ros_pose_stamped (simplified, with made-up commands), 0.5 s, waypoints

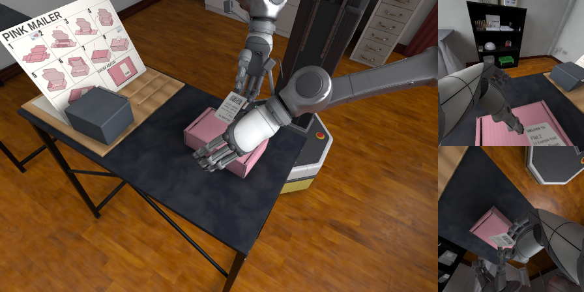R 572 -44 880, 92 18 -36, -37 6 -93, 25, tips 15 30 134, 25 71 135, 7 71 135, -11 72 131. L 707 -26 837, -3 -62 -79, -100 5 0, 104, tips 9 11 132, 25 -114 134, 6 -114 135, -11 -115 131. Base. Camera 1060 160 1308, -57 -28 -78, -52 85 7
right_pose: {position: {x: 0.5717, y: -0.0443, z: 0.8798}, orientation: {x: -0.601, y: 0.564, z: -0.329, w: 0.462}}
right_gripper: {position: 0.0245}
right_thumb: {thumb_x: 0.0153, thumb_y: 0.0304, thumb_z: 0.1340}
right_index: {index_x: 0.0248, index_y: 0.0712, index_z: 0.1348}
right_middle: {middle_x: 0.0068, middle_y: 0.0711, middle_z: 0.1351}
right_ring: {ring_x: -0.0111, ring_y: 0.0715, ring_z: 0.1311}
left_pose: {position: {x: 0.7070, y: -0.0263, z: 0.8372}, orientation: {x: 0.653, y: -0.683, z: 0.226, w: 0.237}}
left_gripper: {position: 0.1037}
left_thumb: {thumb_x: 0.0086, thumb_y: 0.0113, thumb_z: 0.1324}
left_index: {index_x: 0.0250, index_y: -0.1138, index_z: 0.1340}
left_middle: {middle_x: 0.0061, middle_y: -0.1139, middle_z: 0.1350}
left_ring: {ring_x: -0.0110, ring_y: -0.1151, ring_z: 0.1305}
base: {forward: 0.0000, left: 0.0000, turn_left: 0.000}

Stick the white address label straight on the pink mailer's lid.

right_pose: {position: {x: 0.6198, y: -0.0472, z: 0.8544}, orientation: {x: -0.599, y: 0.552, z: -0.350, w: 0.462}}
right_gripper: {position: 0.0244}
right_thumb: {thumb_x: 0.0152, thumb_y: 0.0304, thumb_z: 0.1343}
right_index: {index_x: 0.0248, index_y: 0.0702, index_z: 0.1358}
right_middle: {middle_x: 0.0068, middle_y: 0.0713, middle_z: 0.1351}
right_ring: {ring_x: -0.0111, ring_y: 0.0716, ring_z: 0.1311}
left_pose: {position: {x: 0.7394, y: -0.0191, z: 0.8480}, orientation: {x: 0.653, y: -0.683, z: 0.225, w: 0.237}}
left_thumb: {thumb_x: 0.0088, thumb_y: 0.0110, thumb_z: 0.1326}
base: {forward: 0.0001, left: 0.0000, turn_left: 0.000}
